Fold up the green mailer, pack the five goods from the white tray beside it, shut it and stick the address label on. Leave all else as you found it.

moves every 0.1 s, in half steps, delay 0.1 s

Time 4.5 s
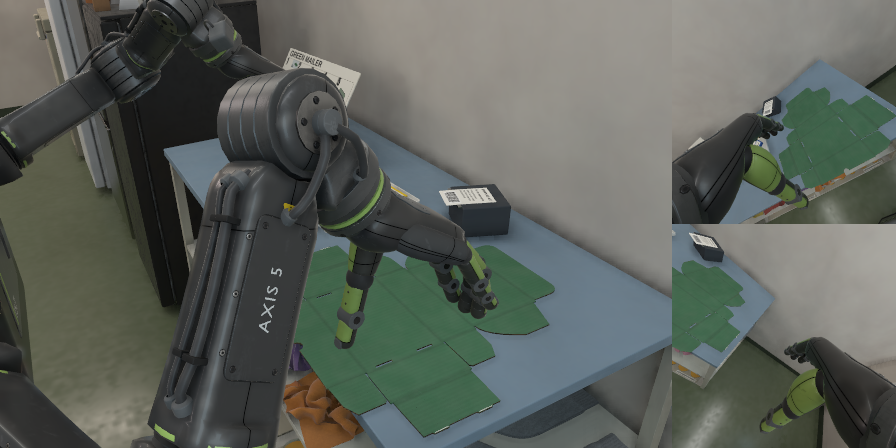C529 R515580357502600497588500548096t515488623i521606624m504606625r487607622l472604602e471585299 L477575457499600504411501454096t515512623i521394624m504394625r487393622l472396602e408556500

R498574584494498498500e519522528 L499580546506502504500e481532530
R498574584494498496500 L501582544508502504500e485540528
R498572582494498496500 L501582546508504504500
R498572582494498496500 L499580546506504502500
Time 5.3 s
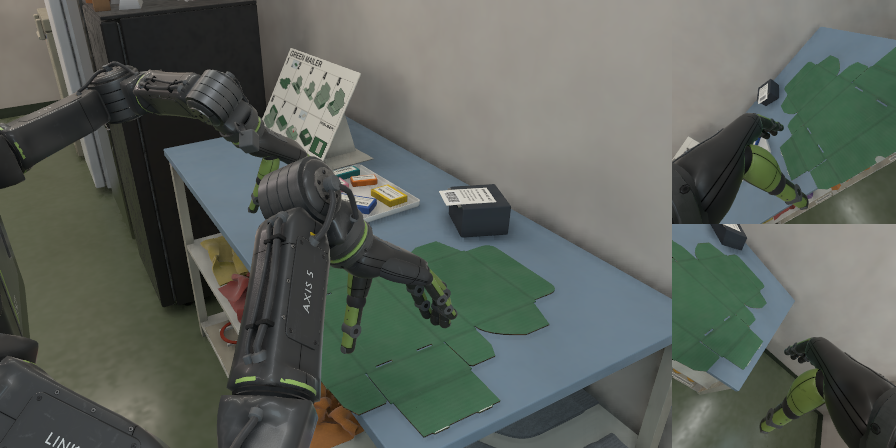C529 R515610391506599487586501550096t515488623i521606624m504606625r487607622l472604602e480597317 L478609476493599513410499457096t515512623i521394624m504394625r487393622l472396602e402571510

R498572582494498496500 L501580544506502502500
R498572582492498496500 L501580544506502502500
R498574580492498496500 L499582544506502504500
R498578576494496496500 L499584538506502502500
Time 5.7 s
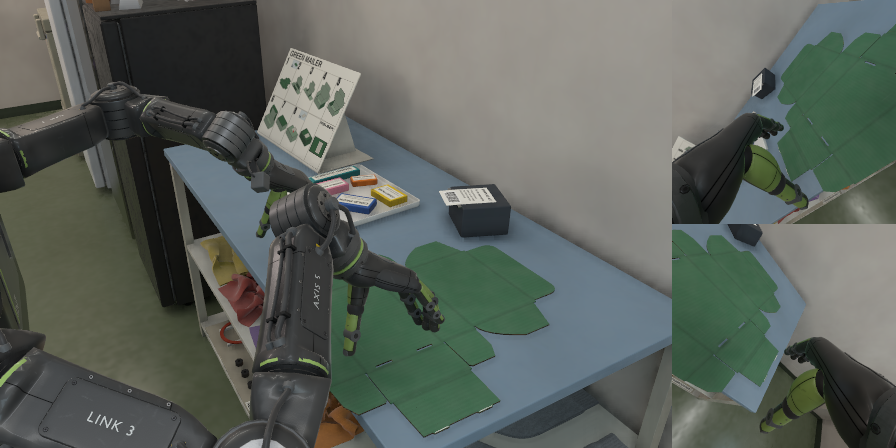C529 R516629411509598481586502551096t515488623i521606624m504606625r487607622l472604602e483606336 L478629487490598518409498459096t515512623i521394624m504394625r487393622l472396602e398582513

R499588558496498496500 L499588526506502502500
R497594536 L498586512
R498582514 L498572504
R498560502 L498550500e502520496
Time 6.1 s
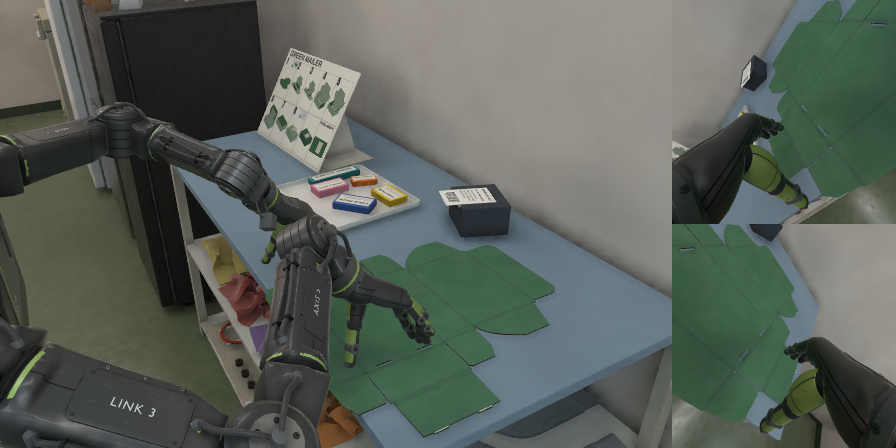C529 R515645421511597478585502552096t515488623i521606624m504606625r487607622l472604602e481613343 L478646492488597521409498460096t515512623i521394624m504394625r487393622l472396602e397589513

R498530496 L498526498
R498508496500498500500
R500498498
hold
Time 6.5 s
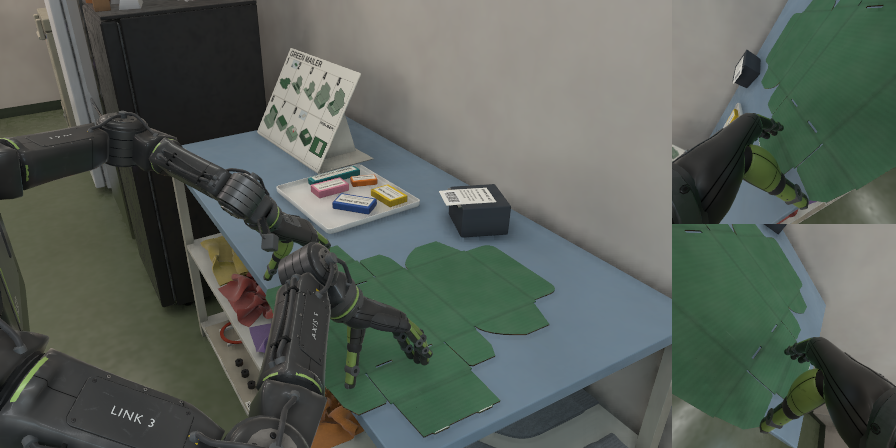C529 R515654422511597479585502553096t515488623i521606624m504606625r487607622l472604602e480617342 L478653492489597521409498460096t515512623i521394624m504394625r487393622l472396602e397592513

hold
hold
R498494500 L498496500
L498494498
hold
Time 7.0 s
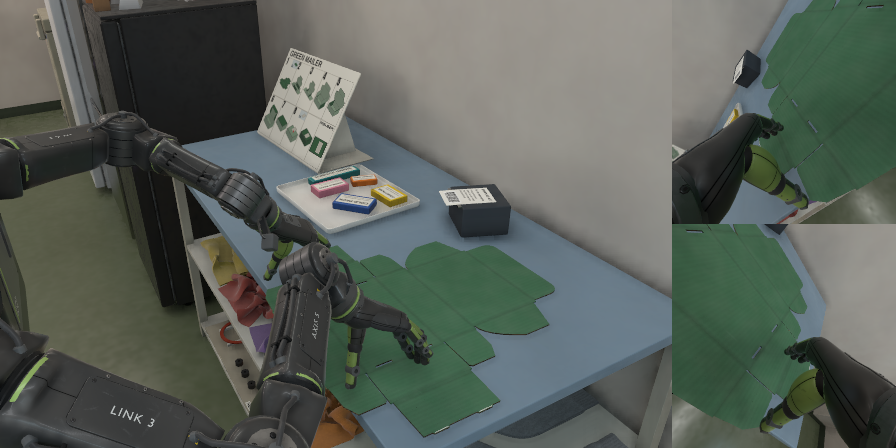C529 R516654422511597479585502553096t515488623i521606624m504606625r487607622l472604602e480616343 L478653492489597521409498460096t515512623i521394624m504394625r487393622l472396602e397592513

R498496498
L498498500
hold
E509500
E533501
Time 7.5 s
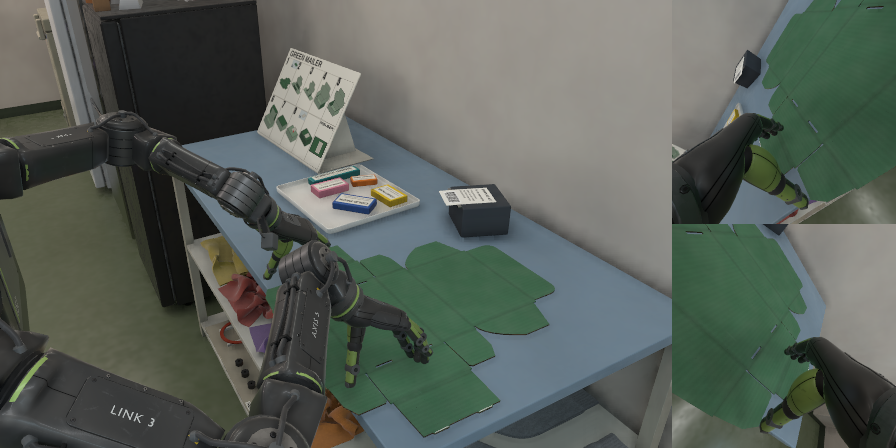C529 R515653422511597479585502553096t515488623i521606624m504606625r487607622l472604602e480616343 L478653492489597521409498460096t515512623i521394624m504394625r487393622l472396602e397592513

E564502
E587503
E590504
E570503
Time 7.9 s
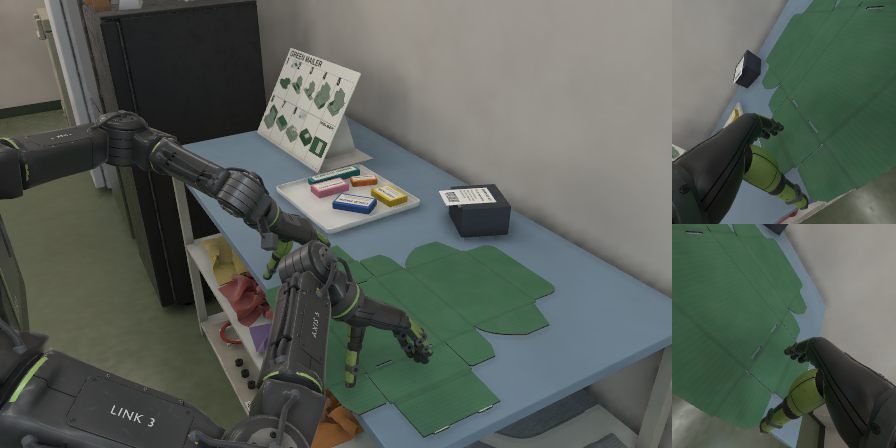C529 R515653422511597479585502553096t515488623i521606624m504606625r487607622l472604602e480616343 L478653492489597521409498460096t515512623i521394624m504394625r487393622l472396602e397592513

hold
hold
hold
hold
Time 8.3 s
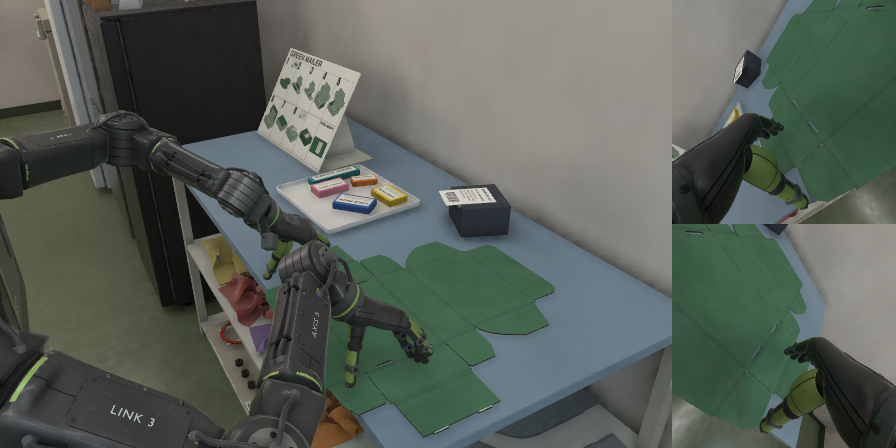C529 R515653422511597479585502553096t515488623i521606624m504606625r487607622l472604602e480616343 L478653492489597521409498460096t515512623i521394624m504394625r487393622l472396602e397592513

hold
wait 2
R496522498 L497522496
R494544499 L497544496
R494546499 L496546498
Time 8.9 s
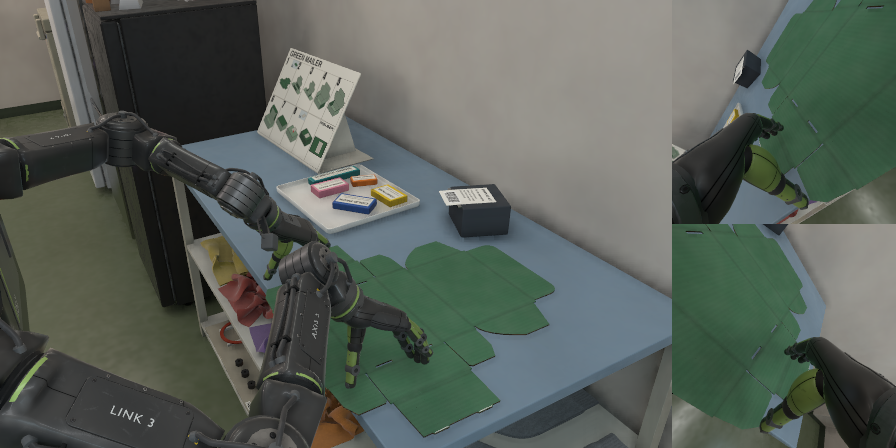C529 R515657422511597478585502553096t515488623i521606624m504606625r487607622l472604602e479618342 L478656492488597521409498460096t515512623i521394624m504394625r487393622l472396602e397595512

R498532499 L498532499
R498522499 L499522497
R495520497 L496518498
R488520492 L488518494
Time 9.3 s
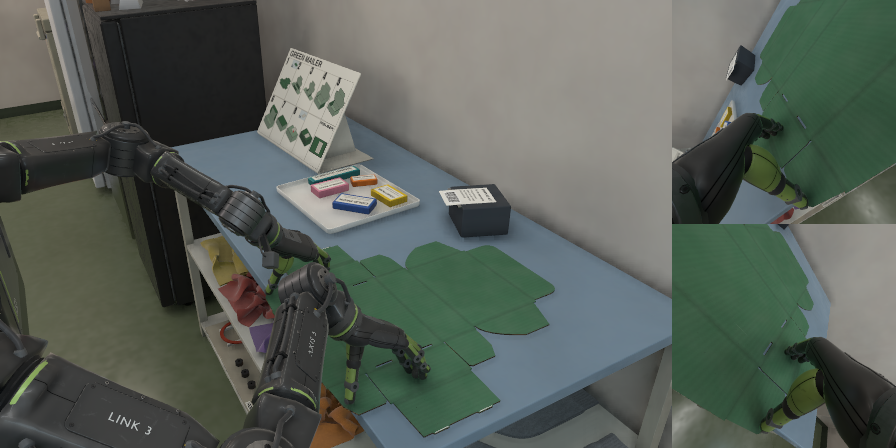C529 R515662422512597479585501553096t515488623i520606624m503606625r487607622l472604602e478620342 L478661492490597522409499459096t515512623i520394624m503394625r487393622l472396602e398597512

R476518485 L475516487
R458516476 L457514478m502502501
R441514470i501496502m502495502 L440512471i502504502m502505502e477500513
R436514467t502499500i502495502m502494502 L435512469e477498513
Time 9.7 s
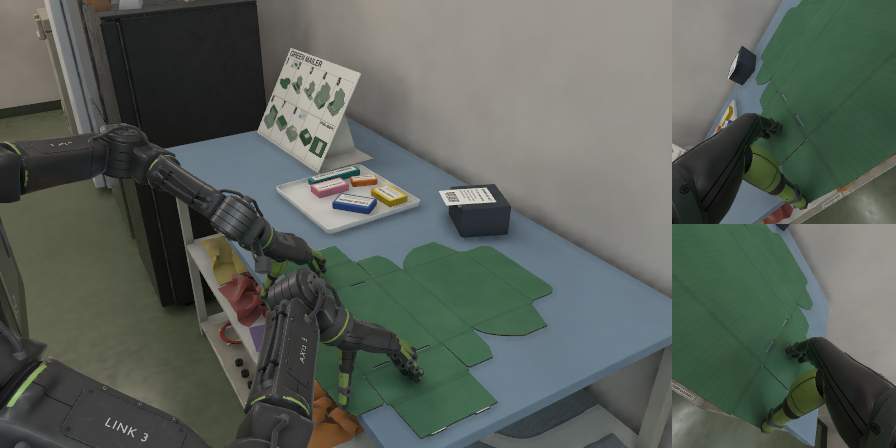C529 R510662419514597480585499553096t513488623i520609623m503611624r487607622l472604602e476622338 L473662489491597522409501459096t514512623i520391623m503390624r487393622l472396602e394598513

R436514467m502494502 L435512469t501501500i502505502m502506502
R436514467t503499500i502494502m502493502 L437512470m503507502
R440514469m503492502 L439512471i501505502
R449514472t501500500i501493502m503491502e491504482 L448512473i501506502m502508501
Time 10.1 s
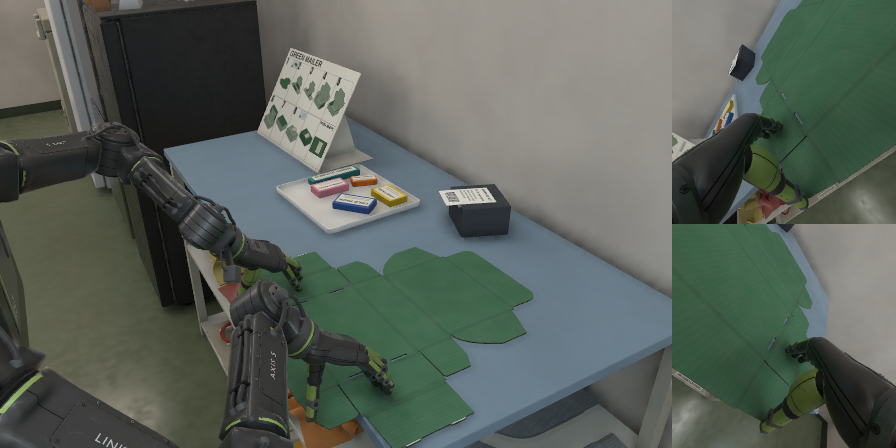C529 R499662414514597481585498553096t515488623i521609623m503611624r487607622l472604602e474624333 L463662484492597523409502459096t515513623i521392623m503390625r487393622l472396602e391598515

R460514477495500506500t499500500i501493503m503490502e497500489 L459512479496502507500m502509501
R475514487i501492503m502490502 L474512489i501506502
Rm502490502 Li501506502m502508502
R491514495495500509500m502489502 Lm502508502
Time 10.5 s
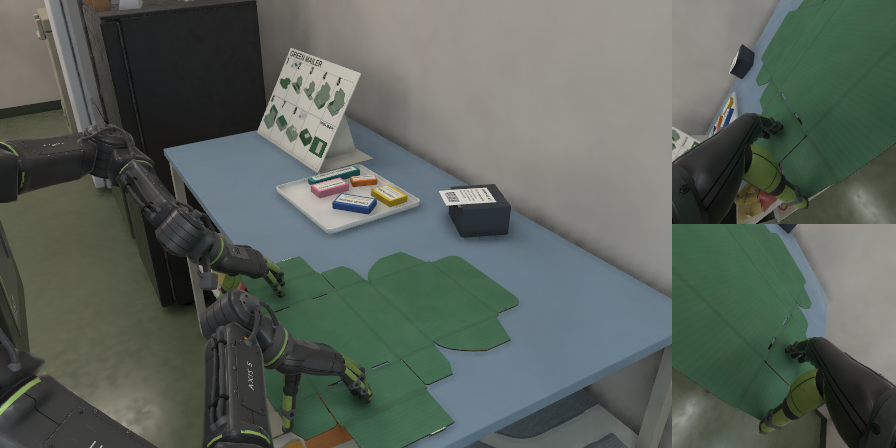C529 R492662410515597481585497552096t515487623i521608623m504609625r487607622l472604602e473624330 L456662480493597523408502460096t515513623i521393624m504392625r487393622l472396602e388599516

Ri500492502m502489502 Li500507502
Rm502489502 Lm502508502
Ri500492503m502488502
R492514494 Lm502508502
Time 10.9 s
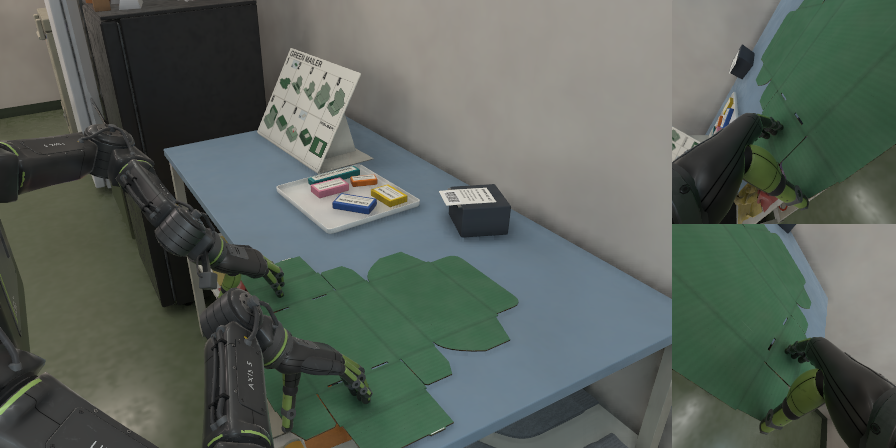C529 R492662410515597481585497552096t515487623i521607624m504608625r487607622l472604602e473624330 L456662480493597523408502460096t515513623i521394624m504393625r487393622l472396602e388599516

hold
L488514496i500507502
R486514493m502489501 L487514495
R482514491 L485514494
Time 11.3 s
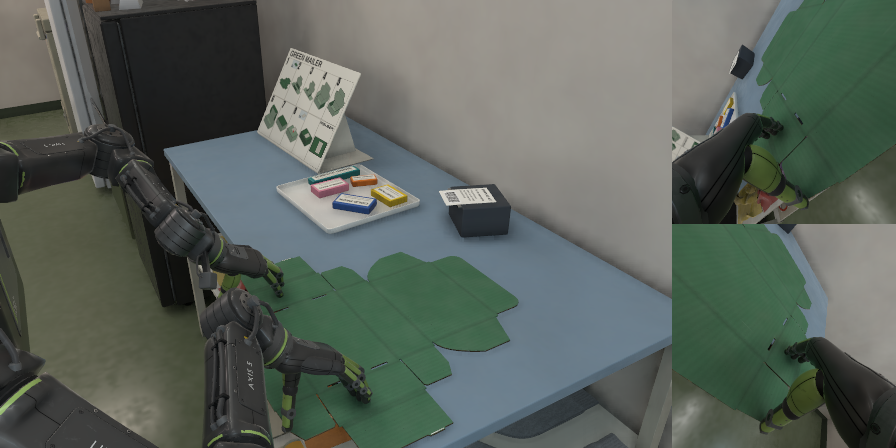C529 R492662410515597481585498552096t515487623i521605624m504605625r487607622l472604602e473624330 L456662480493597523408502460096t515513623i521394624m504393625r487393622l472396602e388599516

R480516490494502508500i501493502 L483514494497502510500
R485516490m502492502 L484514496i501508502
R488516492i501494502m502494502 Li501509502
Li501510503
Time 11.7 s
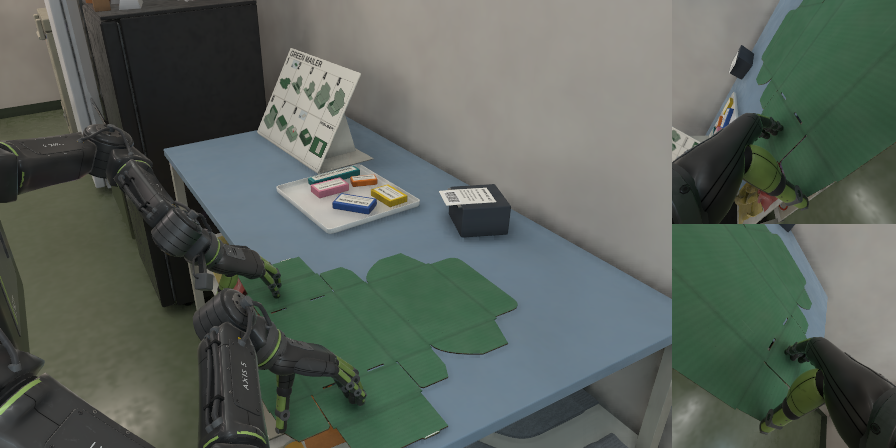C529 R490662409514597480586498551096t515487623i521605624m504604625r487607622l472604602e473625330 L455662479492597523408502461096t515513623i521395624m505394626r487393622l472396602e387599516

R492516494m502494502 L488514496i501511503
Li501512503
R492508494i501495501m501495502 L490506497i501513503m501507501
R494486495 L490484497i501513503
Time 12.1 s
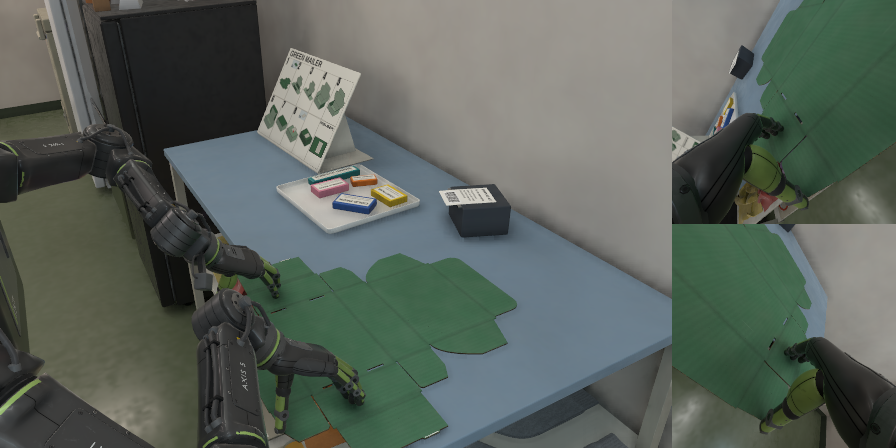C529 R489662409514597480586498551096t515487623i521603625m505604626r487607622l472604602e473625330 L454661479492597523408502461096t515513623i521397625m505397626r487393622l472396602e387599516

R492468498499500506500t500508502i500490502m500490500r500492500l500494503 L497468496496506507500m500504500
R482470509508498497500t500512501i500493499m499492498r500488500l500491505 L516472495498520504500i500502501m499496499
R469482516514494491500t500512501m499492498r500488500 L529486488499532502500i499491498m499494499e505476503
R465492520515494488500t500511500i500499498m499489500r500488500l501494503 L534496486500538500500i499488497m499494499e506480501
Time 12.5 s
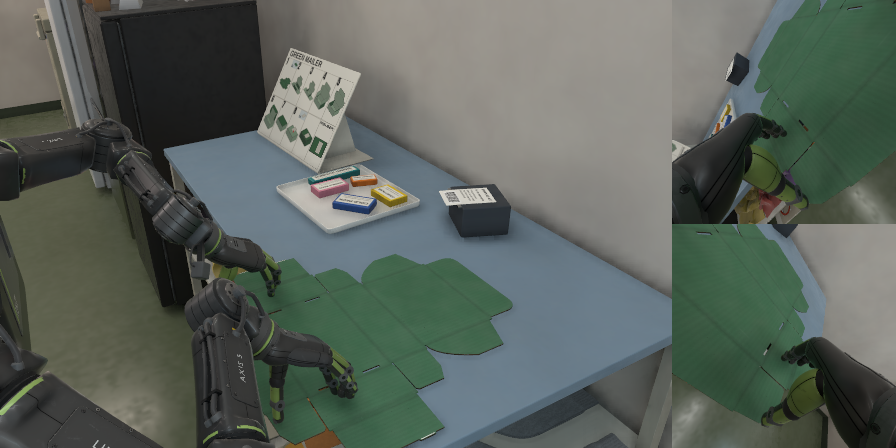C529 R486657411516598485585495553078t515499624i521591627m504593625r488596622l472597606e473625330 L457657478492597523404498473096t515513623i521405627m505397626r487393622l472396602e387595517

R468494519516494486500t500512500i500494499m500488500r500488500l501491503 L534498486500540500500i500490497e504486500
R468494519516494486500t500512500i500490500m500494500r500488500l501490502 L535498489500538500500e503496499
R468494519515494488500t500504500i500490500m500495500r500495500l500492501 L536498487500538500500e504494500
R467494521518494487500t500503500i500496500r500496500l500495500 L534498486500538500500i500499500e507490499
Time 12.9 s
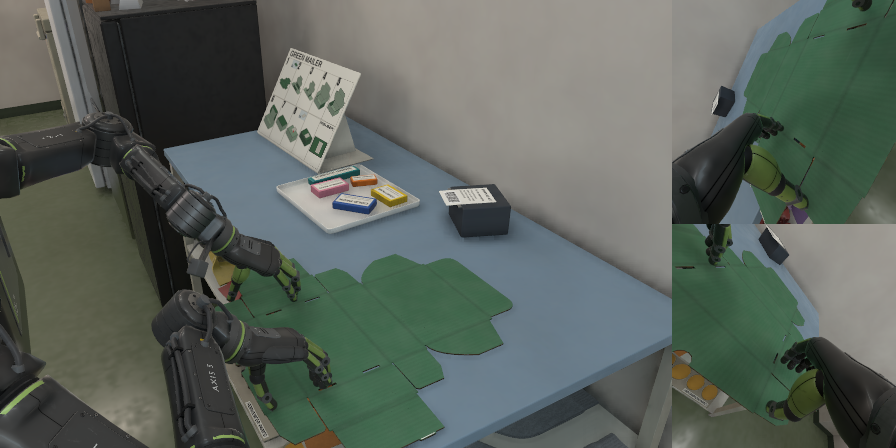C529 R480656415525597496582481555058t515510625i521584626m504583625r488583622l473586609e471627330 L464657476497597524400498498096t515513623i521395624m504394625r487393622l472396602e388593517

R467494521518496487500i500501500m500499500 L533498488500538500500e511490497
R466494518518496487500t500510499i500497499m500497499 L533498488498538499500e511488497
R466496518516494486500t500499500i500499500m500499500 L534498486498540499500
R468496519516494486500t500507499i500494499m500497499 L536496487501540498500
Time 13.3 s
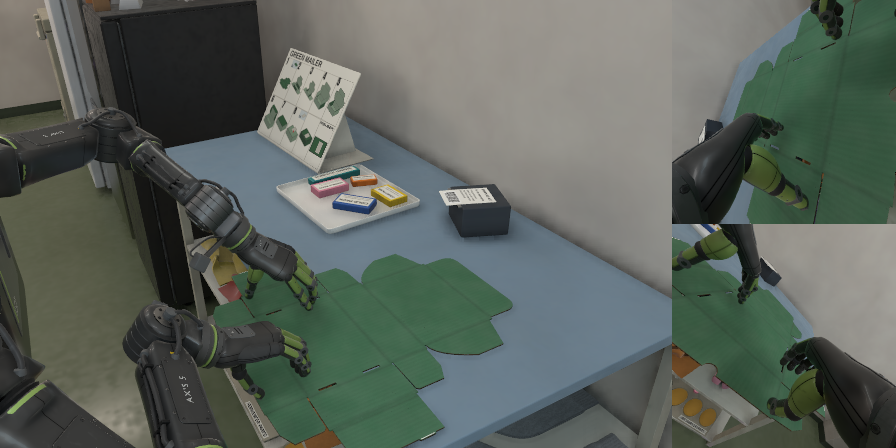C529 R473655420535593511576465554049t515516624i521580625m504580625r488581622l473583609e467632331 L473657473505597524405497531096t515513623i521394624m504394625r487393622l472396602e391590516

R468496519516494486500t500498500i500501500m500501500 L535498489500538500500
R468496519518494487500t500499500i500501500 L533500488500538500500
R468496519518494487500 L535498489500538500500
R468496519518494487500e488514510 L535498489500538500500
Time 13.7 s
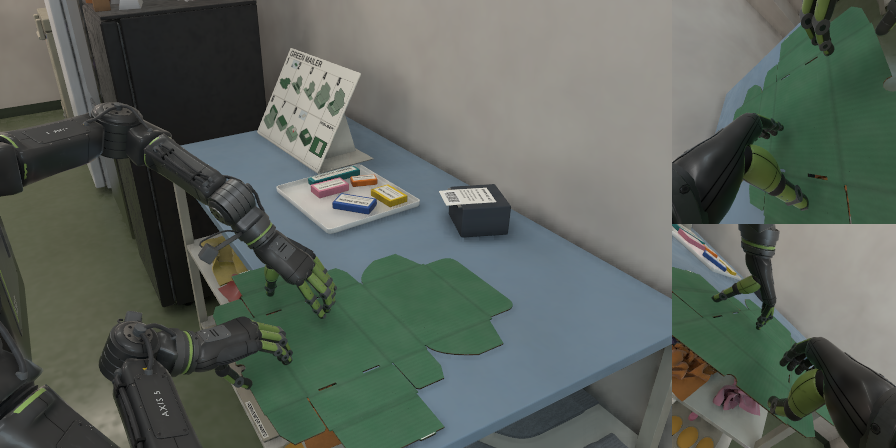C529 R466654425543587525570450552051t515514624i521580625m504580625r488581622l473583609e463637332 L481658470511597522418496557096t515513623i521394624m504394625r487393622l472396602e397587514

R469498520515494488500 L537496490499538497500
R471502521515494488500 L535498489499540497500
R472514519515496488500 L533504488500538500500
R484536514512496490500 L528514490500532500500
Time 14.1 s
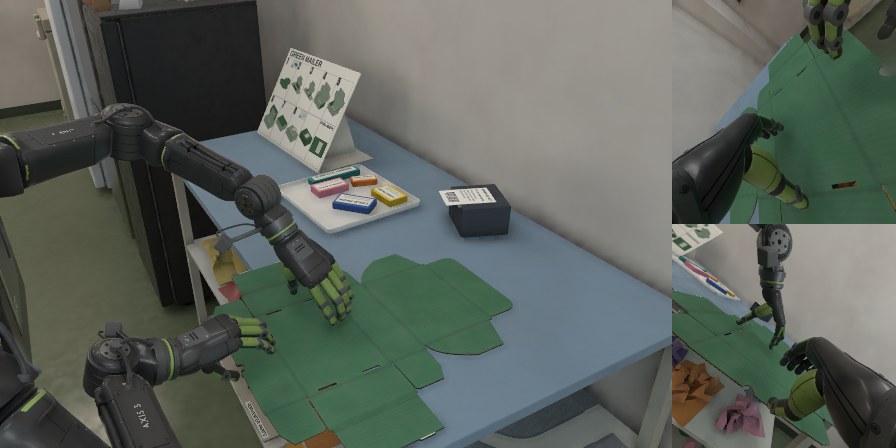C529 R460655430550579536563438547052t515513624i521580625m504580625r488581622l473583609e460640334 L489658468516597517437497578096t515513623i521394624m504394625r487393622l472396602e403589510

R501550512 L521524490500524500500
R522546514503500499500e503498499 L512530495501514498500
R534530517 L504530497
R534514517 L496534503
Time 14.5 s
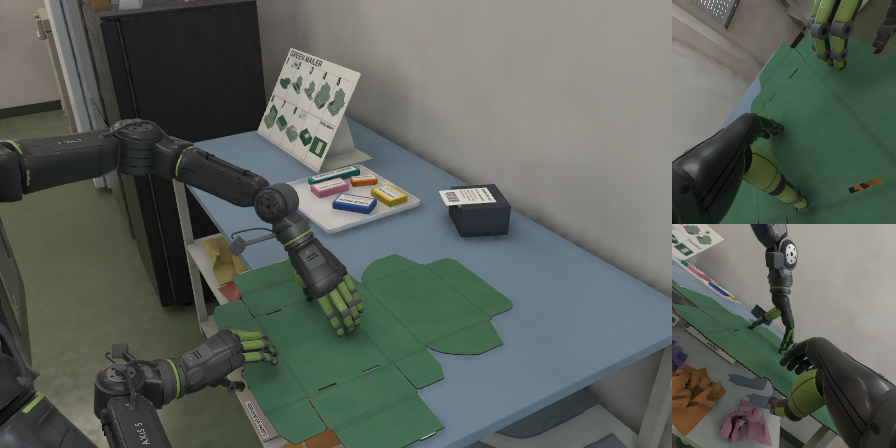C529 R463663433552576539561435546052t515513624i521580625m504580625r488581622l473583609e459641334 L493661467520597515447498585096t515513623i521394624m504395625r487393622l472396602e406594507

R528504512 L495536502m500498501
R517500507 L495536502
Lt501499500
R504500500 L496534503
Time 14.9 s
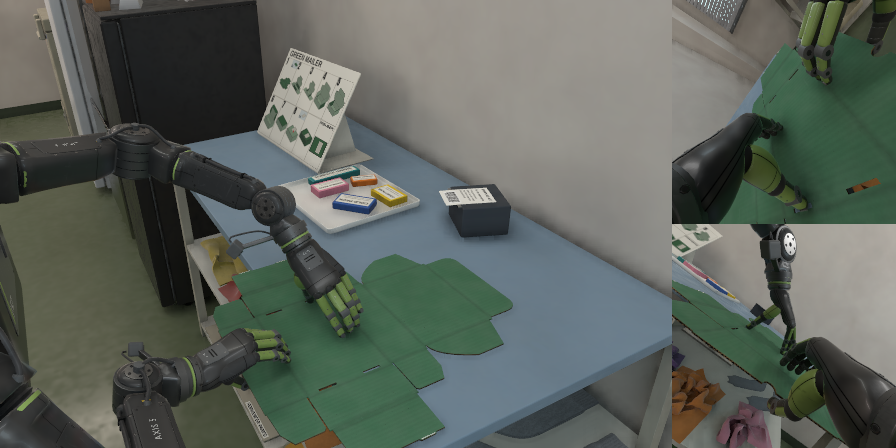C529 R467665435551576539561435546052t515513624i521580625m504580625r488581622l473583609e460640335 L493662466523597513447501585096t514514622i520394624m503395625r487393622l472396602e405596507

Lt501498501
hold
Lt502497501m501497501
R506502501 Lt502497501i502501500
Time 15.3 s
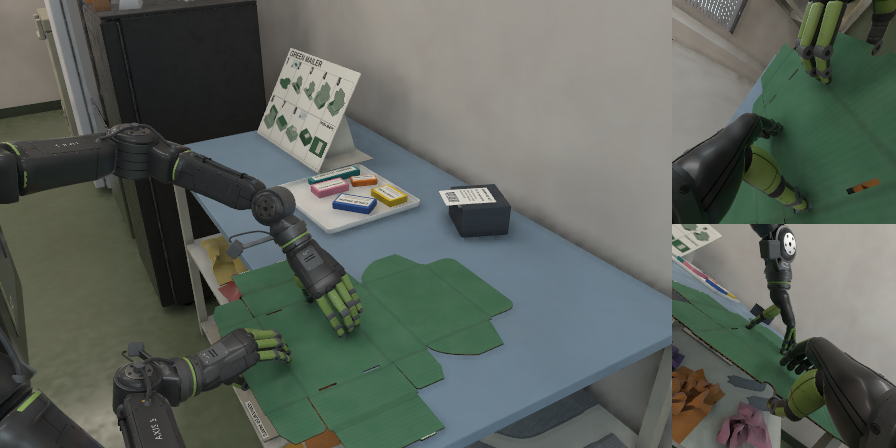C529 R467664435551576539561435546052t515513624i521580625m504580625r488581622l473583609e460640335 L493662466523597513447501585096t514514622i520394624m503395625r487393622l472396602e405596507

R509504500
Lt502496501
Lm501496501
Li502503501
Lt502495502i502502501m501496501
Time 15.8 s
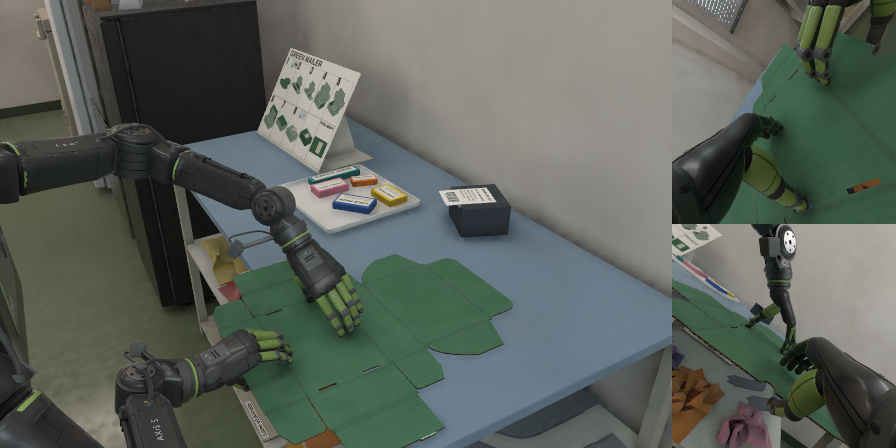C529 R468665435551576539561435546053t515513624i521580625m504580625r488581622l473583609e461640335 L493662467523597513447501585096t515514622i521393623m504395625r487393622l472396602e405596507

hold
Li501504502m501496501
Rt499501500 Lt502495501i501503501
Lm501495501
